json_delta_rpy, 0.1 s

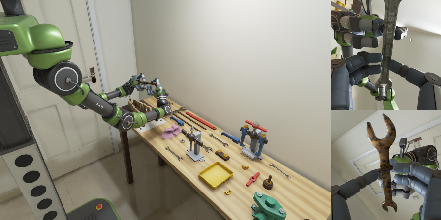R 667 122 1144, 7 98 20, -34 21 -92, 25, tips 0 -21 130, 12 20 130, -12 20 131. L 626 121 1159, 7 -98 20, 34 21 92, 7, tips 0 11 130, 12 -13 131, -12 -13 131. Base. Camera -20 -980 1679, 51 70 -50, 80 -60 -2

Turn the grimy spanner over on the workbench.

{"right": {"grip": 0.15, "thumb": {"thumb_x": 0.0, "thumb_y": 4.6, "thumb_z": -0.1}, "index": {"index_x": 0.0, "index_y": -4.0, "index_z": -0.7}, "middle": {"middle_x": 0.0, "middle_y": -5.2, "middle_z": -0.1}}, "left": {"grip": 0.00}}
